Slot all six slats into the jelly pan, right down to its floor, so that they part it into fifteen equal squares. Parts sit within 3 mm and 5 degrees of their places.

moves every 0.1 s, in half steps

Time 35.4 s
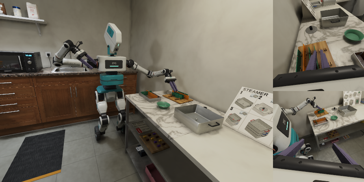C519 R403543536573566516503520402128e302539562 L610599554535565432411500455015e549578661

L528500498500482498500
L516500499
hold
hold
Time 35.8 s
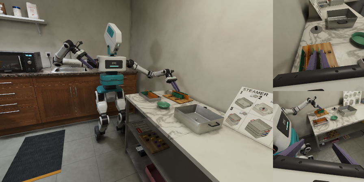C519 R403543536573566516504520402128e302539562 L614599554540565435415501448015e549578659

hold
L500516500
L500532500500500502500
L500536500
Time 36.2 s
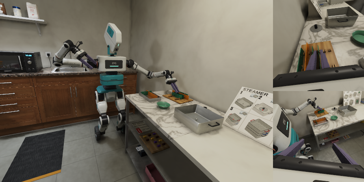C519 R403543536573566516504520402128e302539562 L614604554540565435415500448015e549579659

L500530500
L498526500
L500520500
L500512500
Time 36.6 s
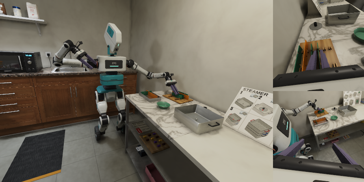C519 R403543536573566516504520402128e302539562 L614609554540565435415500448015e548581659

L500506500
hold
L500500500500500500484
hold
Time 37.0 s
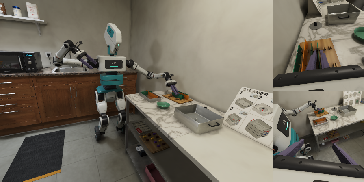C519 R403543536573566516504520402128e302539562 L614609554540565435415500448012e547581659

hold
hold
hold
hold
L500478500
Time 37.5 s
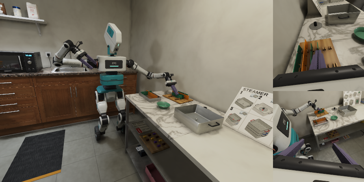C519 R403543536573566516504520402128e302539562 L614609554540565435415500448001e547581659

L500456500
L498436500500504500500
L492430499500510500500e512476495
L472444498500522500500e506482503
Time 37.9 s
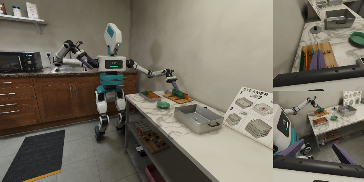C519 R403543536573566516504520402128e302539562 L614599554539565434414500450002e550577659

L449468496500532500500e503488514
L440486497498538500500e500494520
L436494500500540500500e498498518
L434498500500538500500
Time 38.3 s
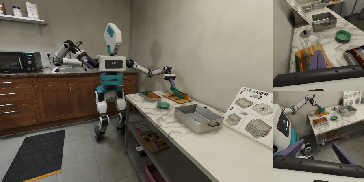C519 R403543536573566516504520402128e302539562 L601592554519565426403501476002e550575662

L434502500500538502500
L434506500500538502500
L434504500500538502500
L434504502500538500500
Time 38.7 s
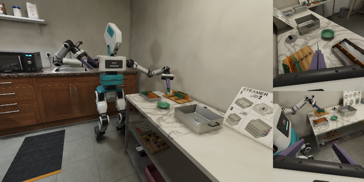C519 R403543536573566516504520402128e302539562 L587593553497565424400500504001e549576664

L434504502500540500500
L434506502500540502500
L434504504500538502500
L434504506500538500500
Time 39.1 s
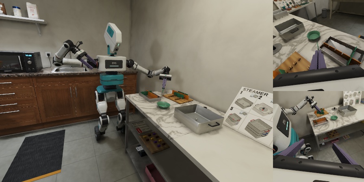C519 R403543536573566516504520402128e302539562 L572594554475564428405500533001e549576661

L436504506500538500500
L436506506500538500500e499510470
L434506506500538500500
L434504506500538502500
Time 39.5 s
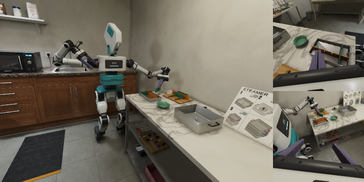C519 R403543536573566516504520402128e302539562 L558595555456564438419501558001e549578656

L436504506500538502500
L438504507500538500500
L438504507500538500500
L442504507500534500500
